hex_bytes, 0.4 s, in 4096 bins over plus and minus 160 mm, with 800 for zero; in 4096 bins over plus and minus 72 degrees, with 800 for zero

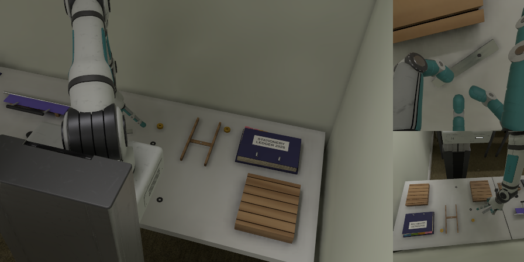R -287 1082 1161, 0 100 0, -13 0 99, 33, tips 0 -24 133, 112 -36 130, 14 20 133, -14 20 133, -112 -36 130. Base. Camera 1135, 2 69 72, 100 -2 0

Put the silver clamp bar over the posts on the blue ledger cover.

8608319358028017F6CB0800800800800800800800800800800800800800800800800800800
